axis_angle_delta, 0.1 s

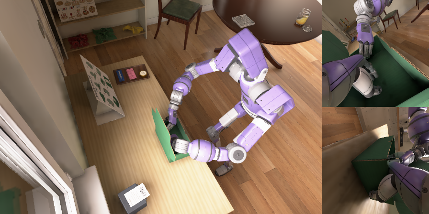R 552 -116 32, 69 -8 -72, 7 100 -4, 12, tips 17 33 124, 21 60 125, 4 60 124, -12 61 121. L 554 34 29, 0 0 -100, 5 100 0, 24, tips 15 -28 124, 21 -67 125, 4 -67 125, -13 -68 121. Base. Camera 962 622 1377, -27 -53 -80, -90 42 3

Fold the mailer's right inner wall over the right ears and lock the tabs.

right position: -0.4 0.0 2.0; rotation: 0.13 -0.96 0.26 1.1; gripper: 2.7; thumb: -0.1 -0.9 0.0; index: 0.0 0.9 0.0; middle: 0.0 0.9 0.0; ring: 0.0 0.9 0.1
left position: 0.0 0.1 4.8; rotation: -0.24 -0.03 0.97 4.1; gripper: 3.1; thumb: 0.0 0.3 0.0; index: 0.0 -0.3 0.0; middle: 0.0 -0.3 0.0; ring: 0.0 -0.2 0.0
base: 0.0 0.0 0.0
